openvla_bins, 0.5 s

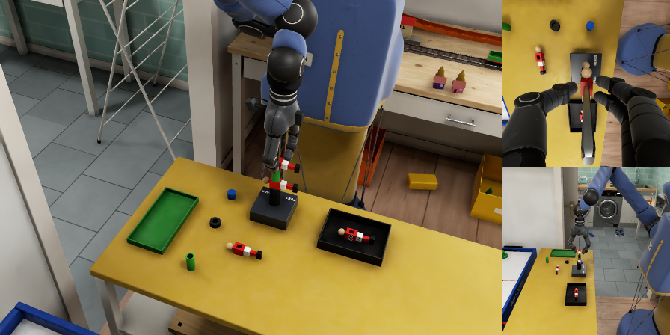R 65 -20 1302, -2 73 68, 41 -61 68, 29, tips 0 -27 177, 15 25 178, -15 25 178. Camera 1042, 2 -74 -67

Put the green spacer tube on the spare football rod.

129 92 95 128 128 128 52 128 127 128 128 129 128 128 129 128
